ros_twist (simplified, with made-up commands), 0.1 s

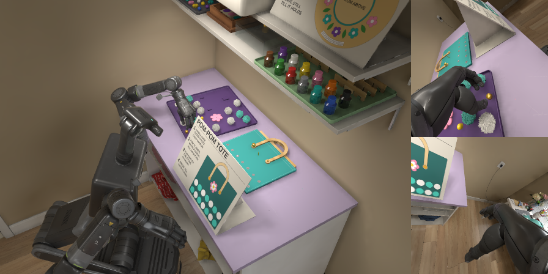R 319 -345 1044, 0 0 -100, 100 0 0, 96, tips 15 -12 123, 21 106 124, 4 106 125, -13 107 122, -28 104 102. L 297 422 860, 0 0 -100, -67 74 0, 30, tips 15 -24 125, 24 -70 125, 6 -69 125, -10 -40 66, -21 -39 60. Base. Camera 514 -955 2060, -6 73 -68, 100 6 -3

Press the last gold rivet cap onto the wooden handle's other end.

right_twist: {linear: {x: 0.000, y: 0.000, z: 0.000}, angular: {x: 0.00, y: 0.00, z: 0.00}}
right_gripper: {position: 0.096}
right_thumb: {thumb_x: 0.000, thumb_y: 0.000, thumb_z: 0.000}
right_index: {index_x: 0.000, index_y: 0.000, index_z: 0.000}
right_middle: {middle_x: 0.000, middle_y: 0.000, middle_z: 0.000}
right_ring: {ring_x: 0.000, ring_y: 0.000, ring_z: 0.000}
right_little: {little_x: 0.000, little_y: 0.000, little_z: 0.000}
left_twist: {linear: {x: -0.002, y: -0.004, z: -0.088}, angular: {x: 0.00, y: 0.00, z: 0.00}}
left_gripper: {position: 0.030}
left_thumb: {thumb_x: 0.000, thumb_y: 0.000, thumb_z: 0.000}
left_index: {index_x: 0.000, index_y: 0.000, index_z: 0.000}
left_middle: {middle_x: 0.000, middle_y: 0.000, middle_z: 0.000}
left_ring: {ring_x: 0.000, ring_y: 0.000, ring_z: 0.000}
left_little: {little_x: 0.000, little_y: 0.000, little_z: 0.000}
cmd_vel: {linear: {x: 0.000, y: 0.000}, angular: {z: 0.00}}
